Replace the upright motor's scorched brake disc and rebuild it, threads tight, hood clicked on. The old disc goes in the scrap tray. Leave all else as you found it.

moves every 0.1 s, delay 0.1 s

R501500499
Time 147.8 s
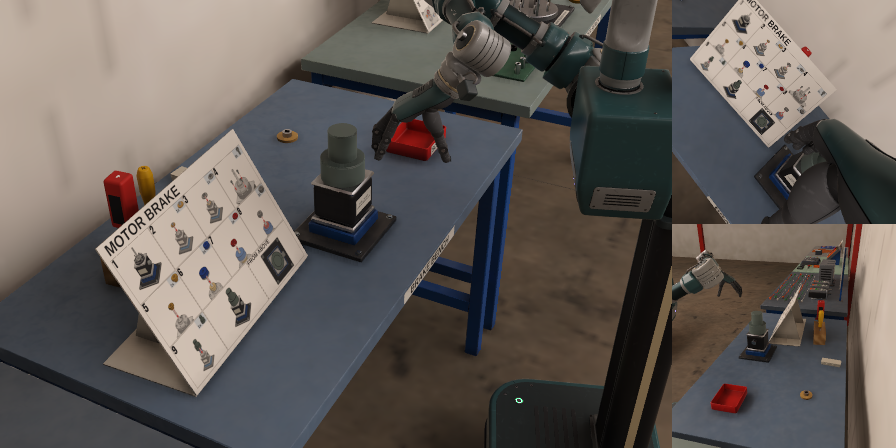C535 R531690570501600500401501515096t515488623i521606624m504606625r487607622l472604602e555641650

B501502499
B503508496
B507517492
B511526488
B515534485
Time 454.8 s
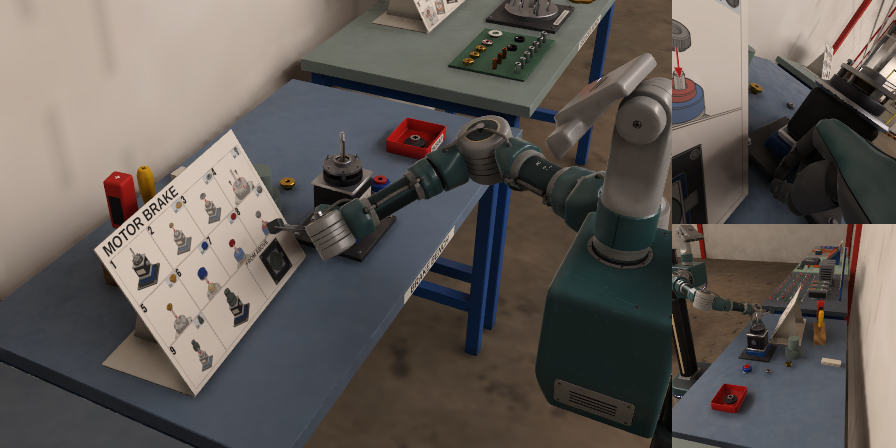C535 R490757597491593537511464593000t515538624i517553625m506544571r490541562l479540556e567692578

R507500495
R508500495
R506499496
hold
hold
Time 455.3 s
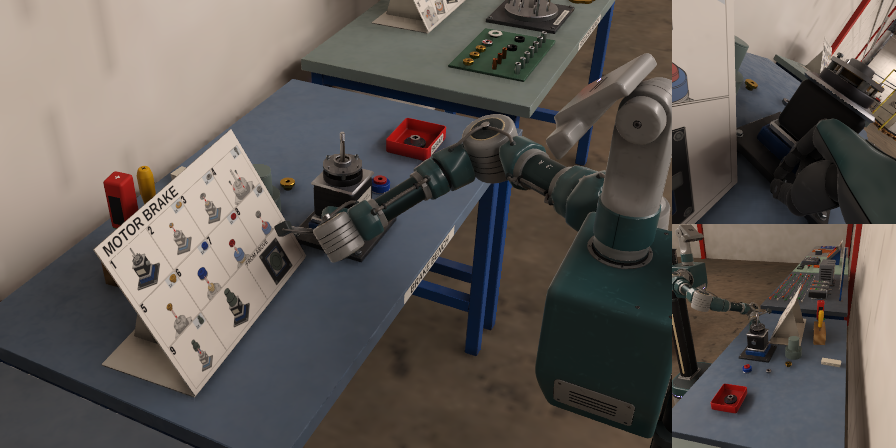C535 R493757595491593537511464593000t515538624i517553625m506544571r490541562l479540556e569692579

R500500499
R500500495
R500500491
R500499488499500500500i500499500
R500499487498500500500i500501500
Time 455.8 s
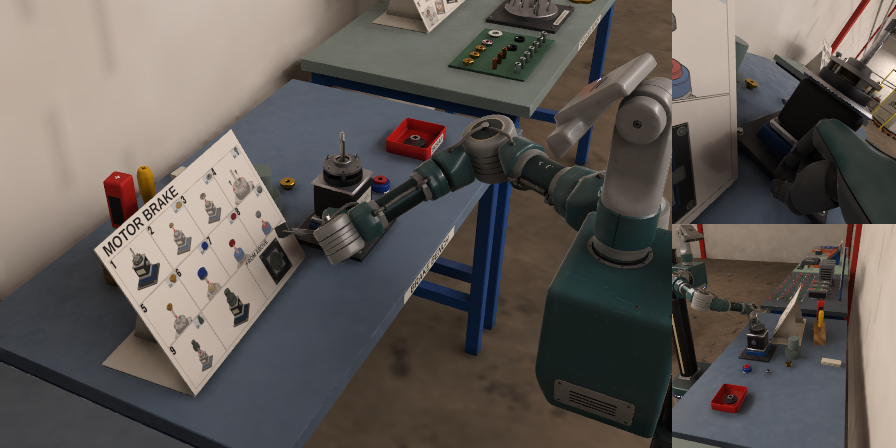C535 R493757594491593537511464593000t515538624i517552625m506544571r490541562l479540556e569692579

R500500488496499500500t500500501i499504501m500500504r500499503l500499503
R501500488494499500500e501497501
Ri500502501m500500502r500500502l500500502
Rm500500501r500501501l500500501
hold
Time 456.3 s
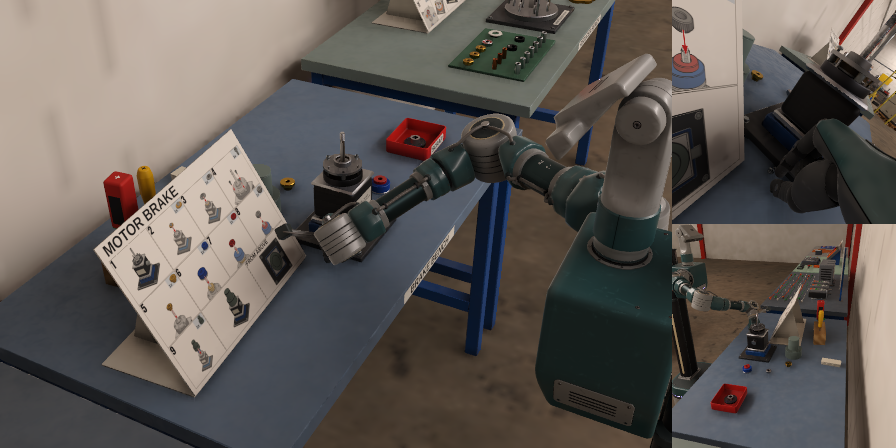C535 R493758588491595530510471595000t515538625i516556626m506543574r490540565l479539559e568691579

Rr500500501
hold
hold
hold
hold
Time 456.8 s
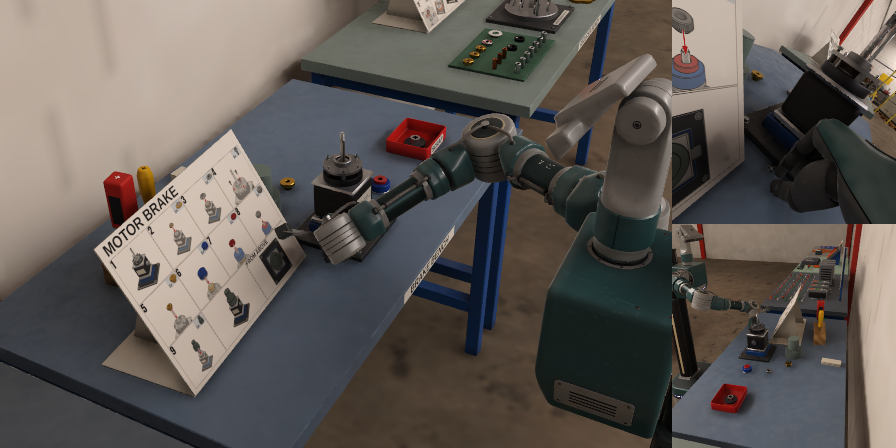C535 R493758588491595530510471595000t515538625i516556626m506543575r490540566l478539560e568691579

hold
R501494497
R501489495500499500500
R501489495499496499500
R500492496497492498500
R500494497496487497500
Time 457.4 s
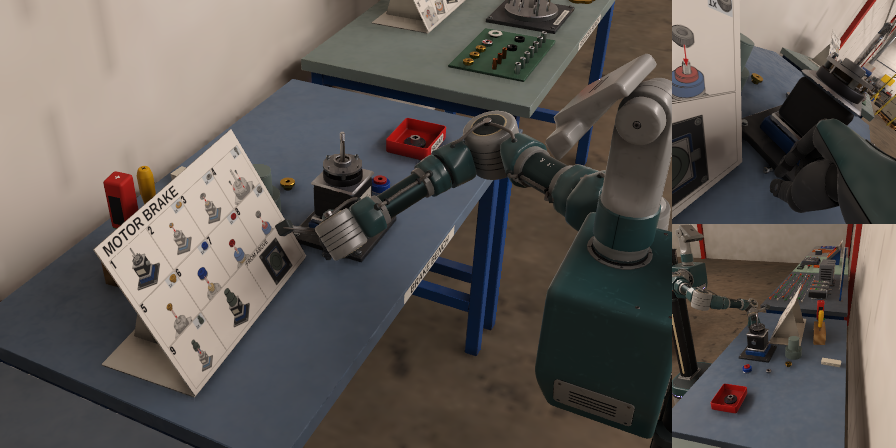C535 R494755587491595529508471595000t515538625i516556626m506543575r490540566l478539560e569690580

R500495498495484496500
R500496498495483495500
R499496498494483495500e516490507
R499496498494483495500
R499496498494482495500
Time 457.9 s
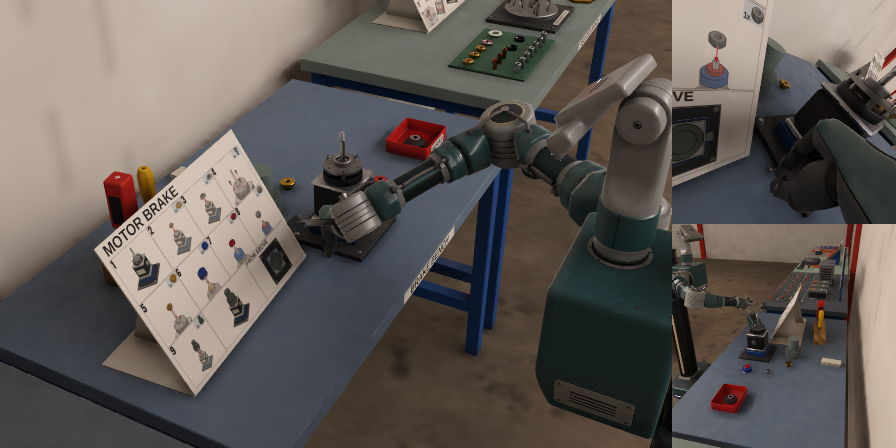C535 R493753586492598518480481596000t515538625i516556626m506543575r490540566l478539560e577686583

R500496498494482495500
R500495499494483496500
R499495498495483496500
R499496498495484496500
R499497498496488497500
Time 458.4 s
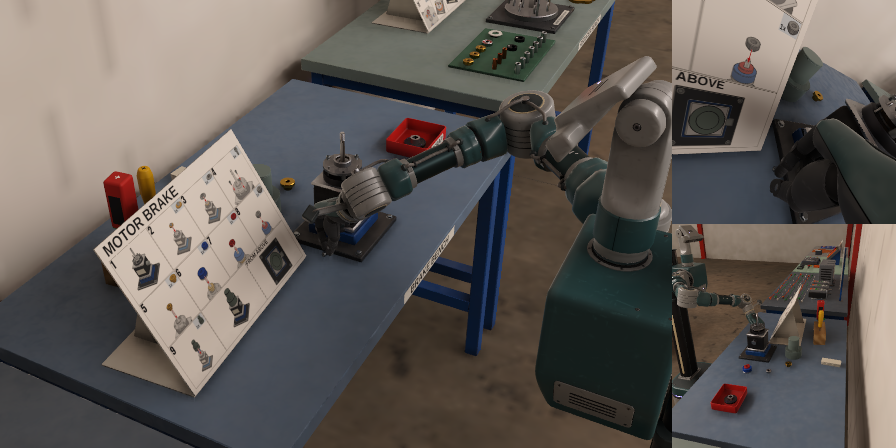C535 R493751585497600505449494586000t515538625i516556626m506543575r490540566l478539560e585683586

R499498499497492498500e505494501
hold
hold
R501499499500500500500
hold
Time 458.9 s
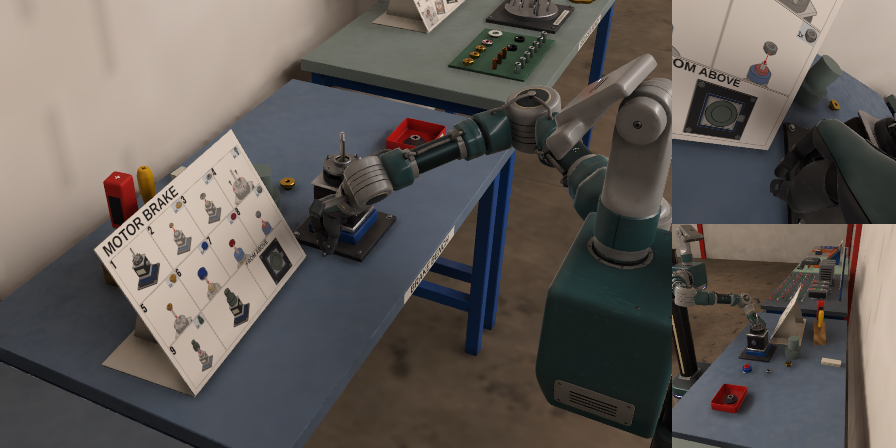C535 R492750585500600500438500579000t515538625i516556626m506543575r490540566l478539560e587681586

hold
Rt500498500i499501500
Rt500493500i499507500
Rt500487500i499512500
Rt500486500i499514500
hold
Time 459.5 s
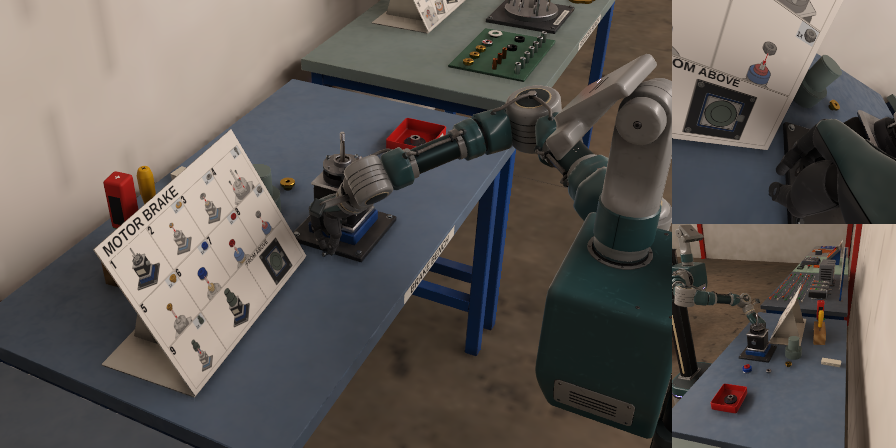C535 R493750585500600500438500579005t515532625i516561626m506543575r490540566l478539560e588681586

hold
hold
hold
hold
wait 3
R506499494
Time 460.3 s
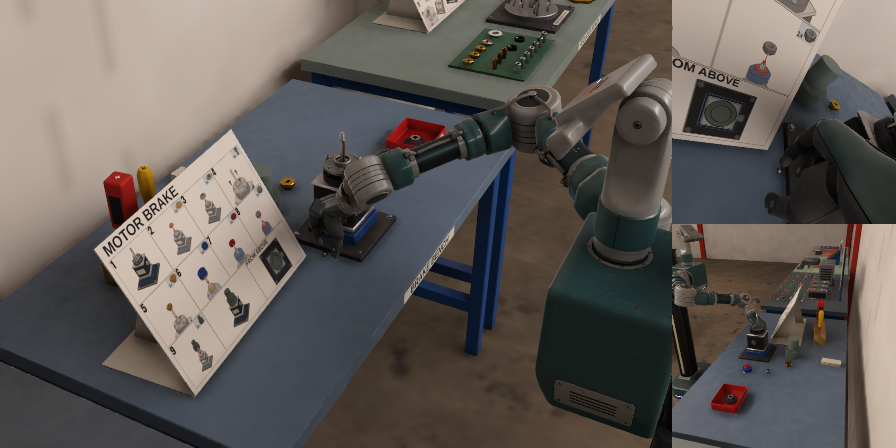C535 R493750585500600500438500579020t515522625i515571626m506543575r490540566l478539560e588681586

R511498490
R513497489
R511497490
R507498494
hold
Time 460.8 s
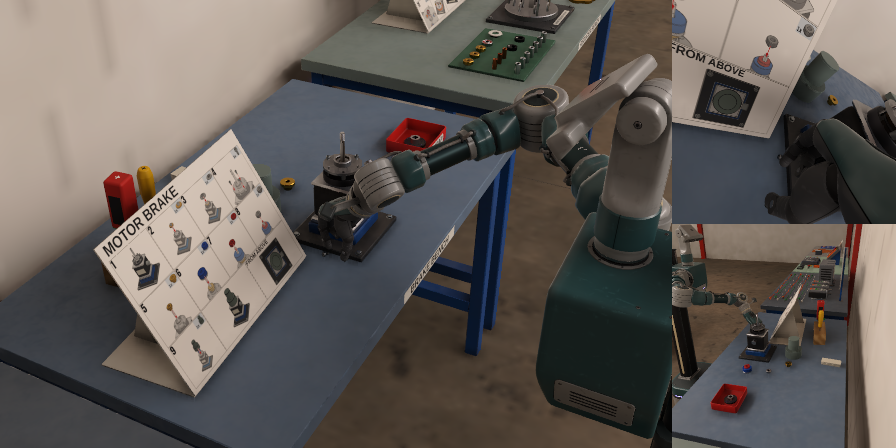C535 R498749581500600500438500579020t515522625i515571626m506543575r490540566l478539560e591681587

hold
hold
Rt500499500i500502500
Rt500492501i500510501
Rt500480501i500522501
Rt500471499i500529498
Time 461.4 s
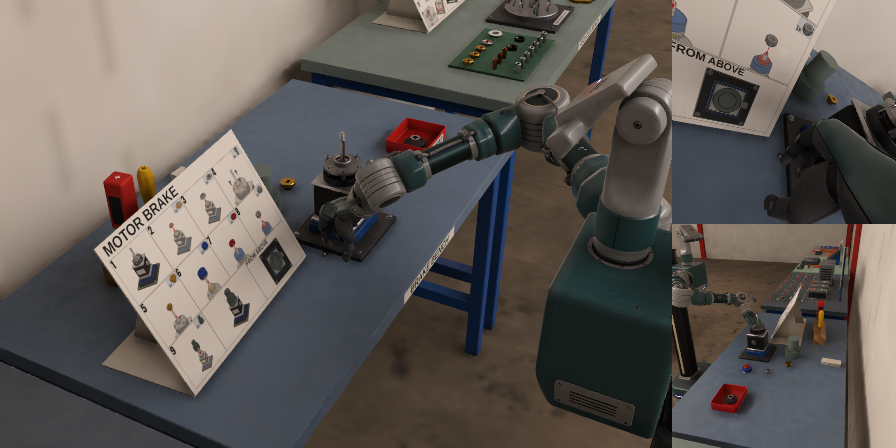C535 R498749581500600500438500579027t515518625i515578627m506543575r490540566l478539560e591681587

Rt500474497i500523496
hold
hold
hold
hold
hold
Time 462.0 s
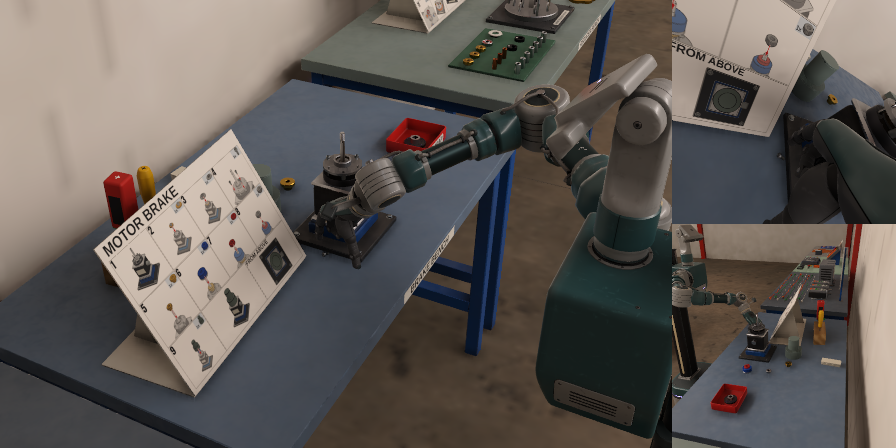C535 R498749581500600500438500579071t515488623i515605623m506543575r490540566l478539560e591681587

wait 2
Rt500509501i500489502
Rt500515501i500484500
Rt500515498i500483494
Rt500513492i500486487
Rt501513484i501488485
Rt501510486i502489490
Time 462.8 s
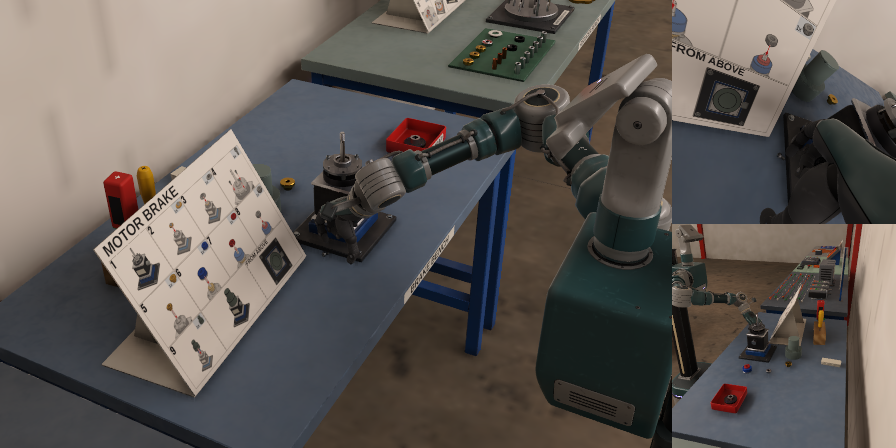C535 R498749581500600500438500579039t515508619i515582615m506543575r490540566l478539560e591681587

Rt501510490i502490495
Rt501511496i501491499
Rt501510499i500495500
Rt501509500i500495500
Rt500498500i500499499m500500499
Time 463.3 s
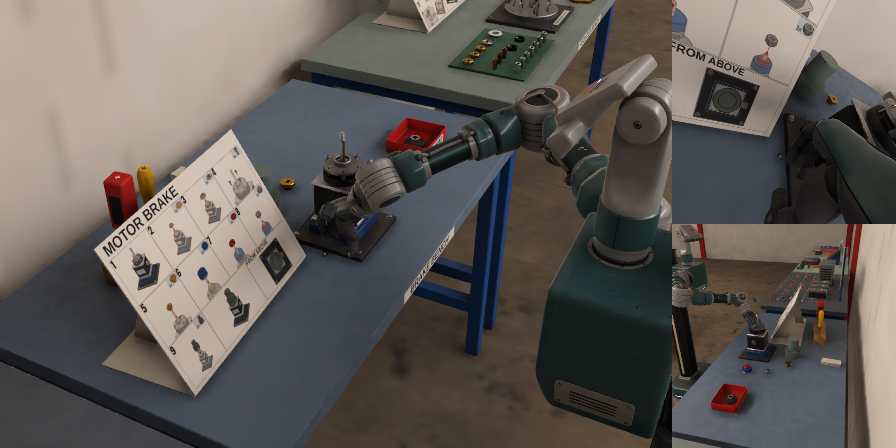C535 R498749581500600500438500579016t517525607i517568608m506543575r490540566l478539560e591681587

Rt499493500i500499500
Rt500498499i500498500
Rt500503500
Rm500500501
Rt501504500
